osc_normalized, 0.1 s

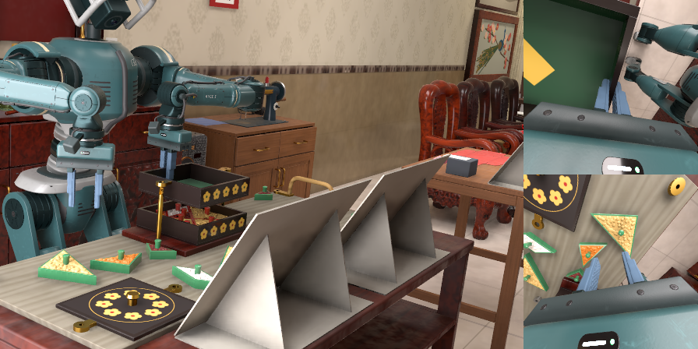R 429 -377 1005, 0 0 -100, -75 -66 -1, 40. L 325 -3 990, 0 0 -100, -100 1 0, 8. Base. Camera 1483 -1350 1406, -53 82 -22, 83 56 9

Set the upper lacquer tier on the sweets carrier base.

[0.000, 0.000, 0.000, 0.000, 0.000, 0.000, 0.27, 0.003, -0.001, -0.019, 0.000, 0.000, 0.000, 1.00, 0.000, 0.000, 0.000]
